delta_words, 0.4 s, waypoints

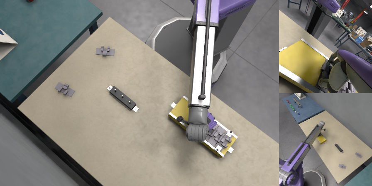R 283 1383 335, -3 100 -1, 67 3 74, 1, tips 18 32 104, 19 62 105, 7 33 73, -8 28 67, -17 31 59. Base. Camera 1426, 1 95 33, 100 -1 0

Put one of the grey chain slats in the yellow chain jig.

R right 2 down 1 away 1 tipaway 1 close 1t500501499i500496498m500500500r500500499l501500500 B500500500
